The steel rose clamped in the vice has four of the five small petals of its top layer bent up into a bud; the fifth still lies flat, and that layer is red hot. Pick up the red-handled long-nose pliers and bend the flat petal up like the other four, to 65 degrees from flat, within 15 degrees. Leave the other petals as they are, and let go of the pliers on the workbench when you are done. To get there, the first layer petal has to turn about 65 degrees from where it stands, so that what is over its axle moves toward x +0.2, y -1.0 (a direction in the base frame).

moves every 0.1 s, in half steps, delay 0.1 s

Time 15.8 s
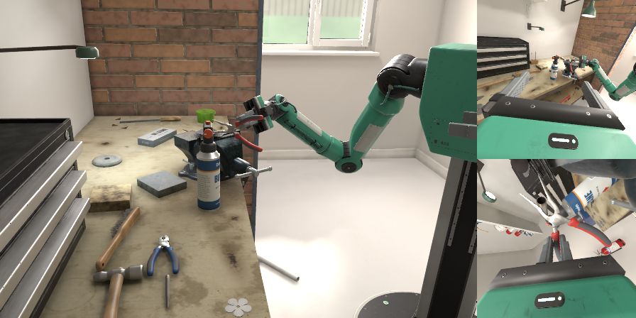C521 R503580536444501417539589475014e607631604 L596543414422507562562504578110e693611401

R484514517
R479500520498506493500 L497498505
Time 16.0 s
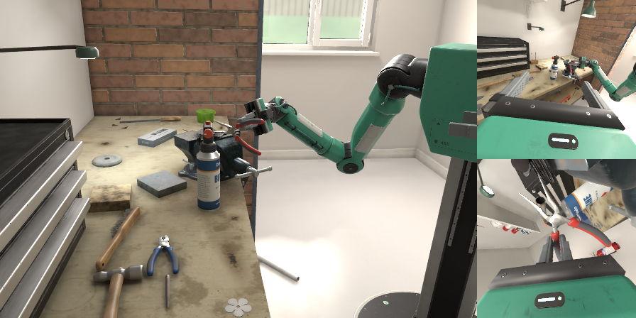C521 R504581536445501417535591478014e609632603 L596543414422507562562504578110e693611401

R472488522489506479500
R469482525485506470500
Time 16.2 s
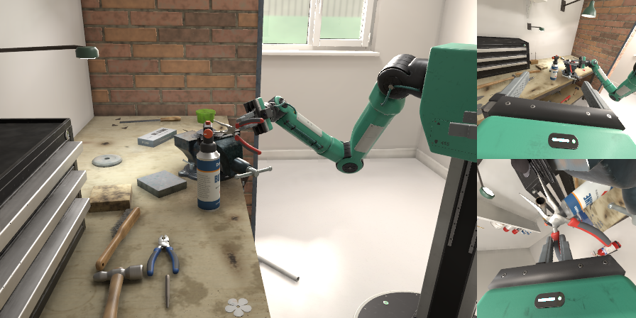C521 R503580537445501416539589476014e608632603 L596543414422507562562504578110e693611401

R467482527483508467500
R465484526483508467500
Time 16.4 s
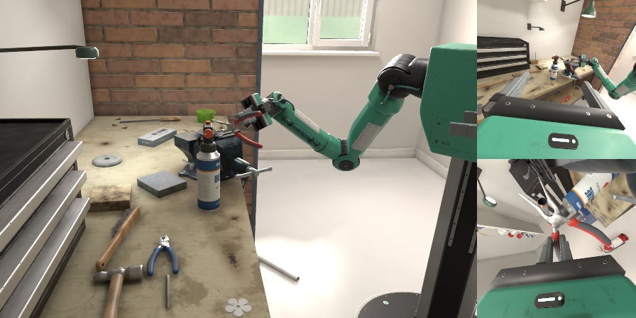C521 R502577538446502416549582471014e605630605 L596543414422507562562504578110e693611401

R463486526483508467500
R465490526485508470500
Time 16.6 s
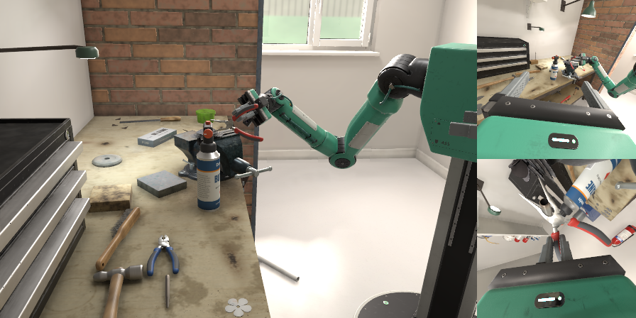C521 R500574539446503416558573465014e602628607 L596543414422507562562504578110e693611401

R470498524489506477500
R480510516499506494500
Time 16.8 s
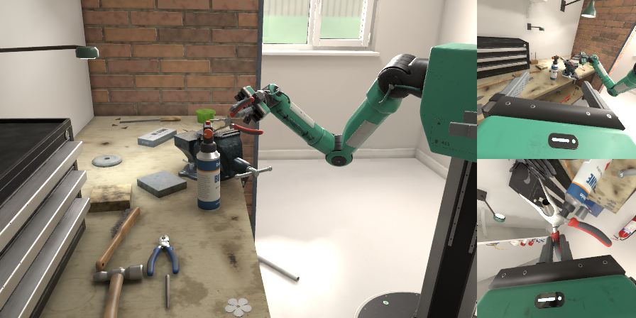C521 R498572540446504416565565461014e599627608 L596543414422507562562504578110e693611401

R492522508510506511500
R500530502517506523500
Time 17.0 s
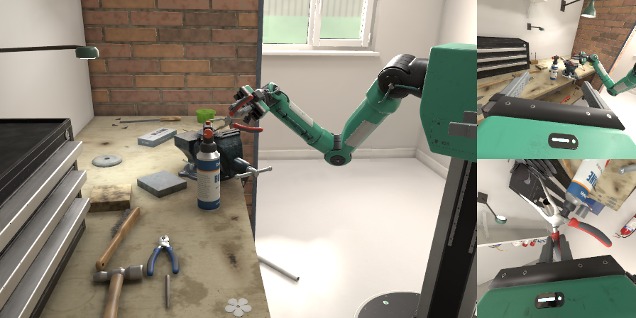C521 R498572540446503416565565461014e598626608 L596543414422507562562504578110e693611401

R502536500522506530500
R500538502523506532500
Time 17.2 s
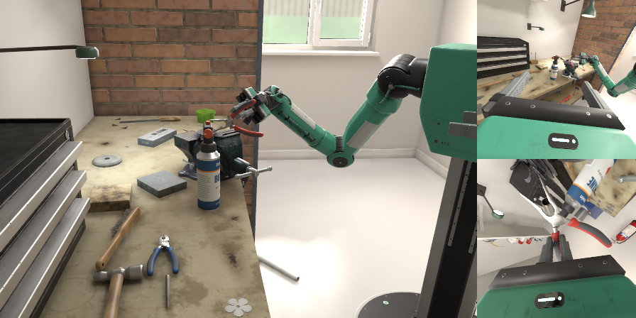C521 R500574539445503416558573465014e600627607 L596543414422507562562504578110e693611401

R497538505521506532500
R489532512517506525500
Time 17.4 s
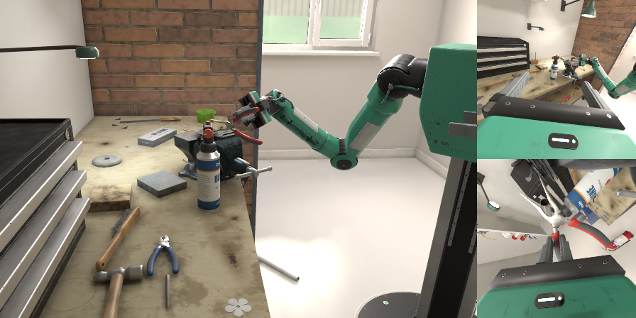C521 R501577538445502417548582470014e603629606 L596543414422507562562504578110e693611401

R484524515512504517500
R479518518508506510500
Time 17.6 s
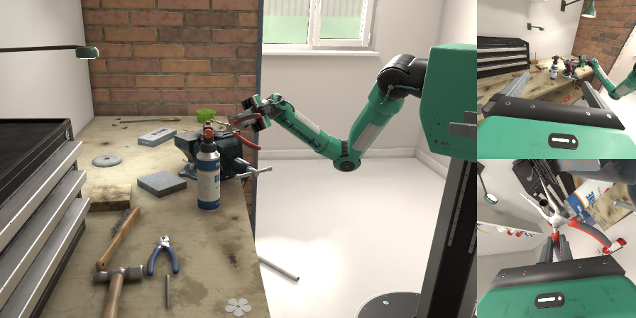C521 R502579538445501417541587474014e606631604 L596543414422507562562504578110e693611401

R477516519506506508500
hold
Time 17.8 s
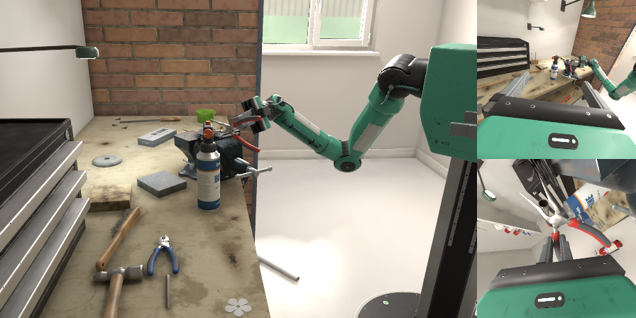C521 R501580537445501416539589476014e606631604 L596543414422507562562504578110e693611401

hold
hold
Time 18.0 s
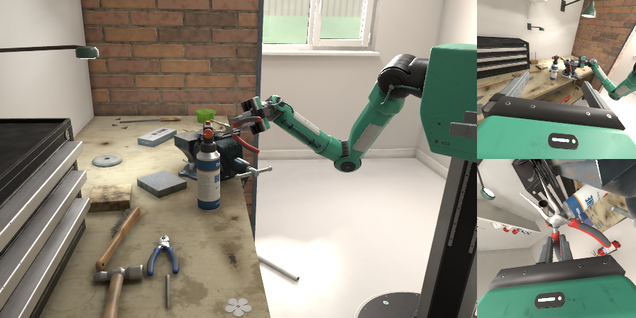C521 R501580538446501416538590477014e606631604 L596543414422507562562504578110e693611401

R476500521495508488500
R474490523487510476500
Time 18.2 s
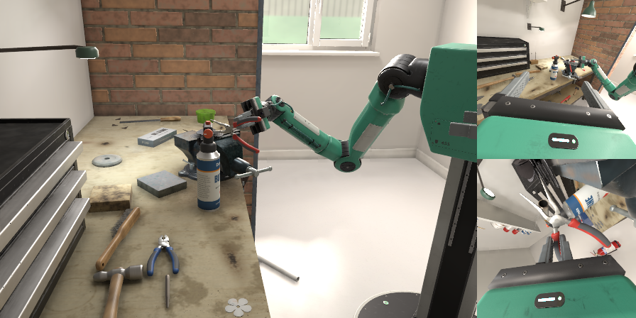C521 R501580538446501416538589477014e606631604 L596543414422507562562504578110e693611401

R471484526485510470500
R467482527483508467500
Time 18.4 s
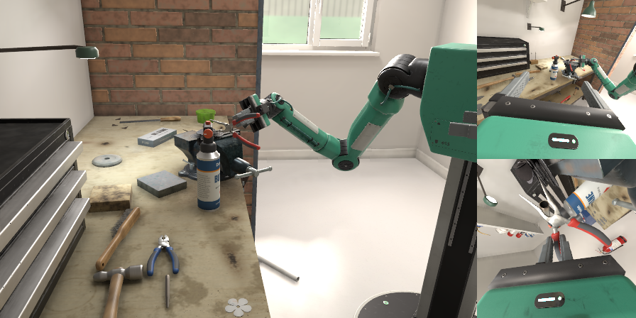C521 R500578538445502416547584472015e605630605 L596543414422507562562504578110e693611401

R467478525481506467500
R470480524483506469500
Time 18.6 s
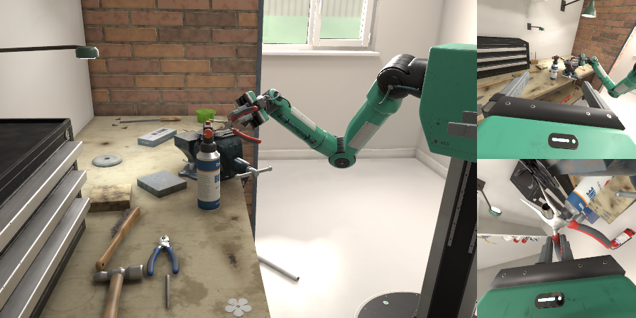C521 R498576540445504416557575466016e602628607 L596543414422507562562504578110e693611401

R485490513493506488500
R497506505506506510500
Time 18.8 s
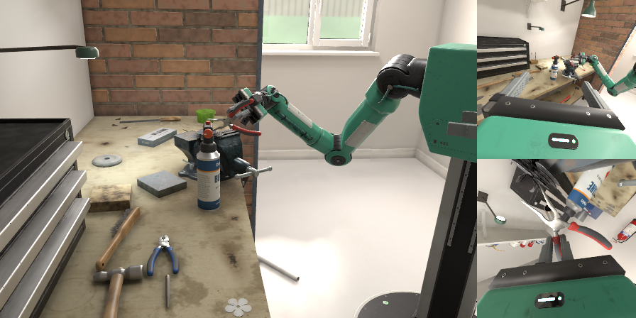C521 R496574541445505416564567462016e599626609 L595543414422507562562504578110e693611401

R504518501515504524500 L499500504
R506522499518502529500
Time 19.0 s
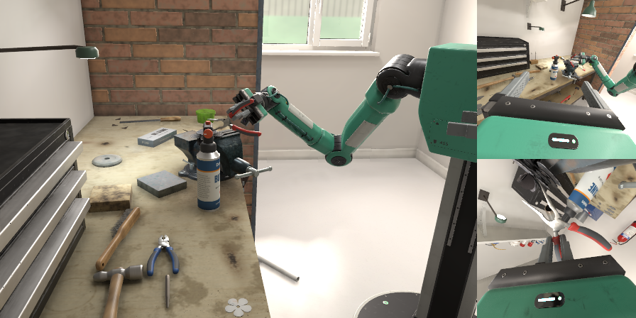C521 R497575541444504417559572464016e599626608 L595543414422507562562504578110e693611401

R502520500514502526500 L499498504
R499514506508502516500
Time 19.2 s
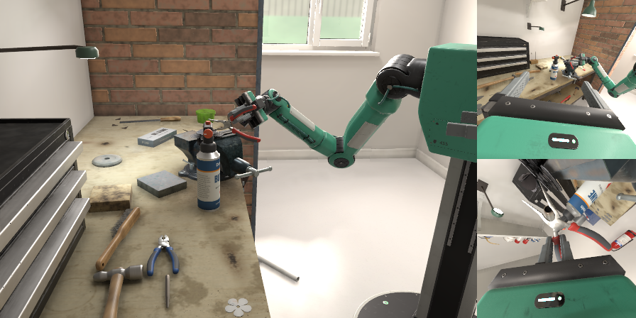C521 R498577540444504417552579468016e602628607 L595543415422507562562503578110e693611401

R491502510500502500500
R484490515493502486500
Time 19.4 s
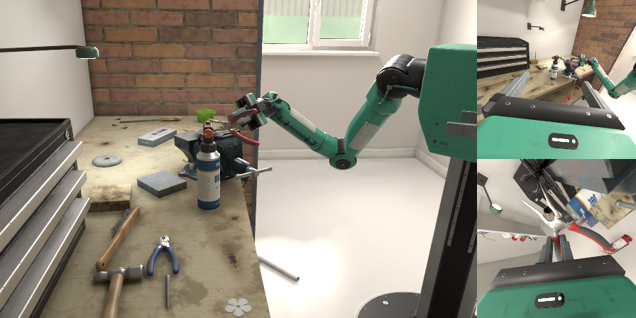C521 R498579540444503417549582470016e603629606 L595543415422507562562504578110e693611401

R477482519487504476500e472488506
R472478524482504471500
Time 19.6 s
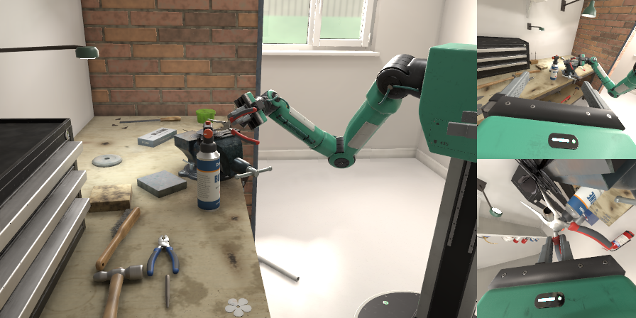C521 R497577541445504417555577468015e602628607 L596543414422507562562504578110e693611401

R467478525481506469500
R467480525481506469500 L499500504
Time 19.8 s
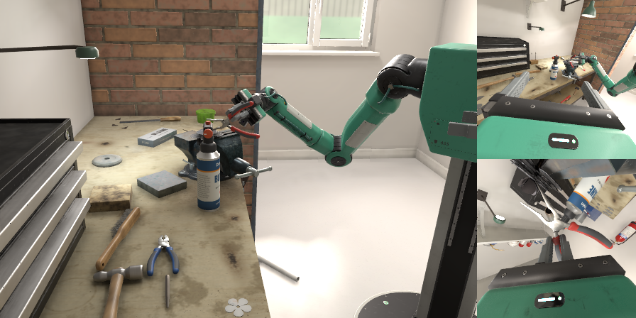C521 R495575542446505416564568463016e599627608 L596543414422507562562504578110e693611401

R465482525481506469500
R465484525481506469500
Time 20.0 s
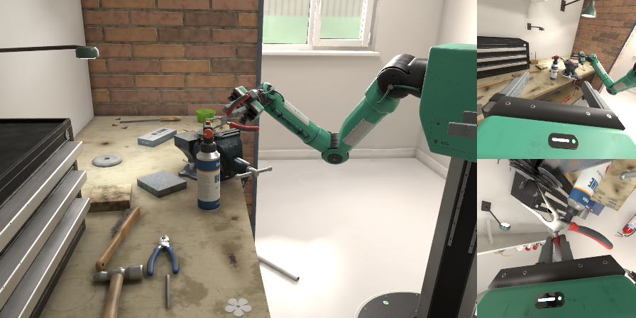C521 R493573543446506416571557459015e596625609 L596543414422507562562504578110e693611401

R465488526481506467500 L497498503
R465490526481506467500
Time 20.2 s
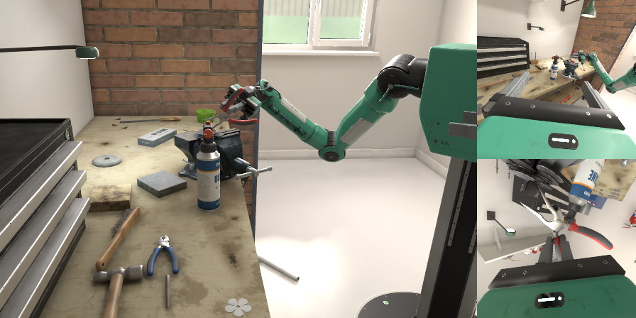C521 R491571544447506416577545455015e593623610 L596543414422507562562504578110e693611401

R463494526483504467500
R463498524483504467500 L497498505
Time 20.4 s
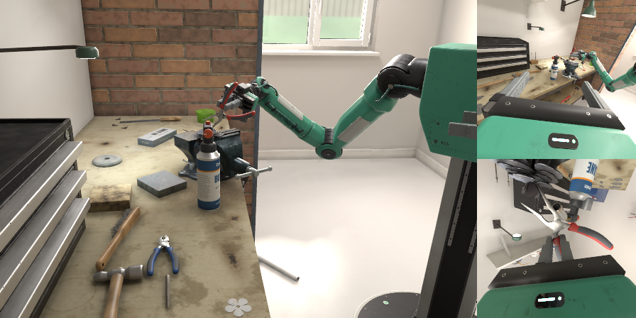C521 R488569546447507415582532452015e590621611 L596543414422507562562504578110e693611401

R470502522488504474500
R477506517492506484500
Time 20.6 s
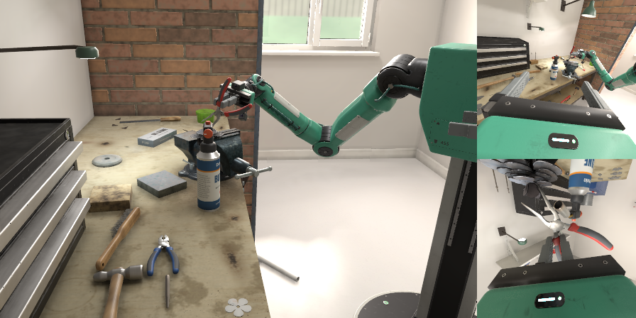C521 R486568547449507415585520451015e587619612 L596543414422507562562504578110e693611401

R482508514498506491500
hold
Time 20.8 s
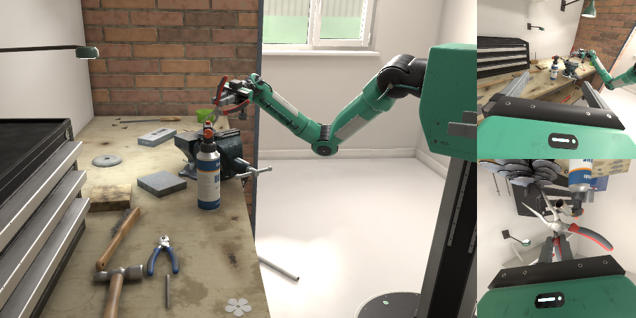C521 R484567548448507415585515449016e586618613 L596543414422507562562504578110e693611401

hold
R493512504502502499500
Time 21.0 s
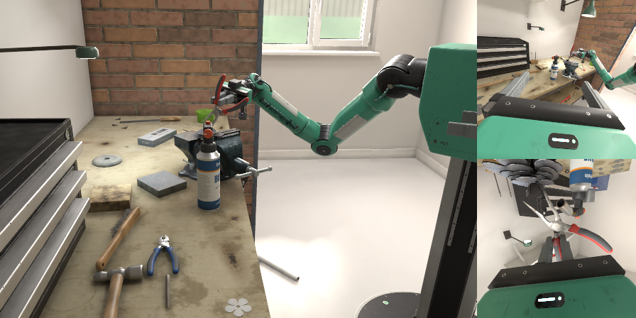C521 R484567549448507415585514449016e586618613 L596543415422507562562504578110e693611401

R495510503
R502506500506502501500
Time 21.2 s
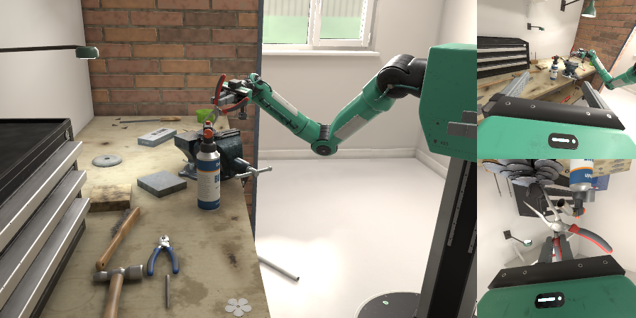C521 R484567549448507415585514449016e586618613 L596543415422507562562504578110e693611401

R510496494507502506500
R519476488
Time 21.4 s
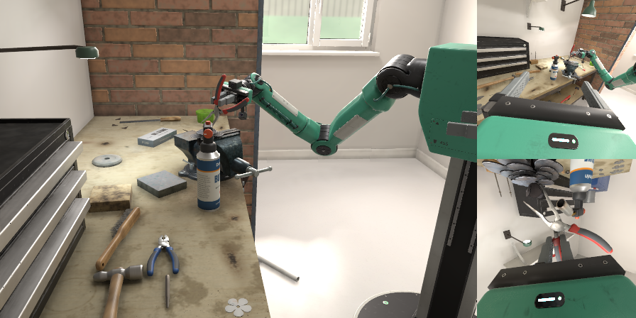C521 R484567548447508415584516449016e586618613 L595543415422507562562503578110e693611401

R528454484503500505500
R540442481504500507500
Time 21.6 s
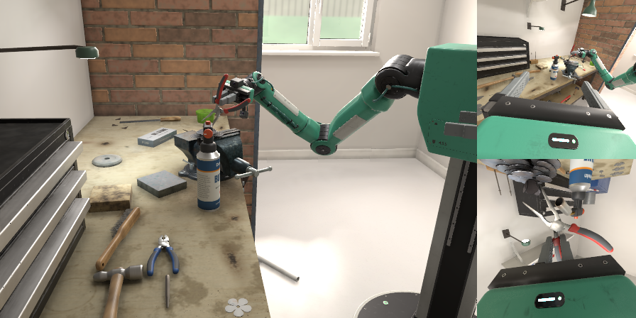C521 R486565547447509416584518449016e587617614 L594543415422507562562503578110e693611401

R546446472504498509500 L506498499
R556462448502490507500
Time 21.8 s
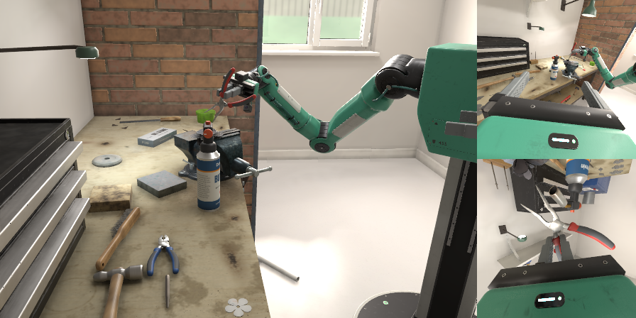C521 R490559545446509416583521449015e586615615 L595543415422507562562504578110e693611401

R562482424501482504500
R559504409501478502500
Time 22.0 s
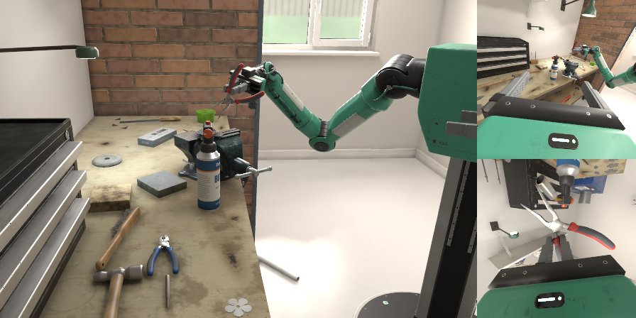C521 R496556539450508414585523453015e585614616 L595543415422507562562504578110e693611401

R554522404502476500500
R548534403504474499500
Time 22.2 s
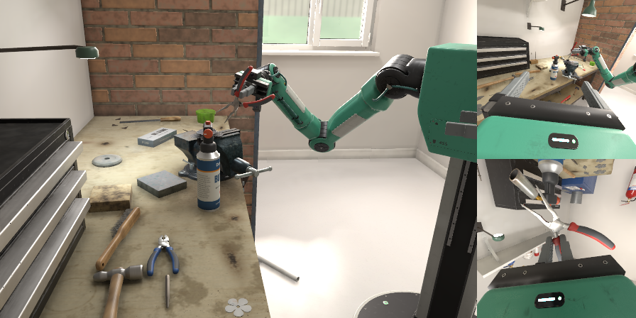C521 R502557529457509410589524460015e584615615 L595543415422507562562503578110e693611401

R544538404508476500500
R538544404514478501500
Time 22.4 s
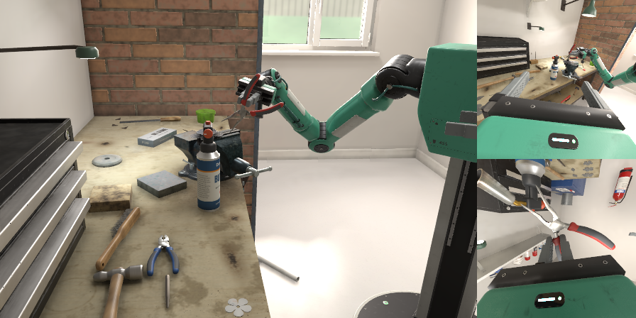C521 R506562518466511407592525469015e583615614 L595543415422507562562504578110e693611401

R531548405520482501500
R525554405527486500500
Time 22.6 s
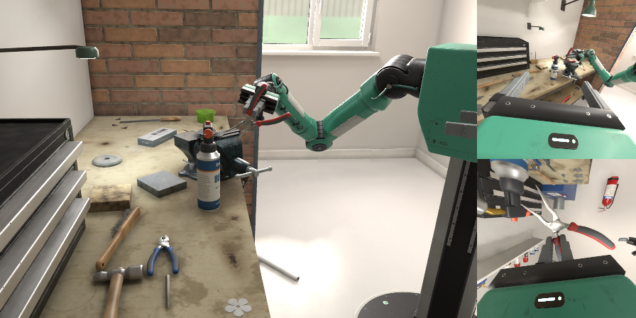C521 R510567508473516405594527477015e580614613 L595543415422507562562504578110e693611401

R519556406531488501500e427448495
R511558412534490502500e418436489
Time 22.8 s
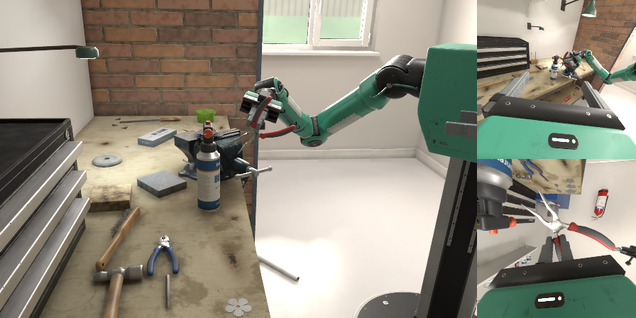C521 R512573498477525406594529485015e574609614 L595543415422507562562504578110e693611401

R505558419537494501500e412424483
R499554428539496499500e410418474
